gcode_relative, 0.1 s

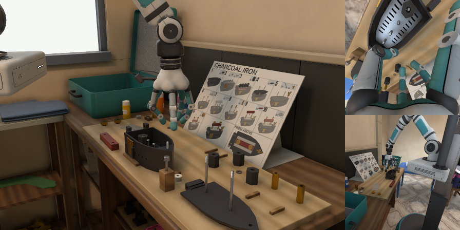R 564 3 145, 3 1 -100, 97 24 3, 41, tips 0 -28 147, 113 -37 129, 17 23 146, -17 23 147, -113 -37 129. Base. Camera 473 -901 428, 10 95 -29, 99 -10 -1

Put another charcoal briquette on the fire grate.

G91 G1 X22.6 Y-14.2 Z-0.4 A0.2 B0.4 C1.1 S41.1
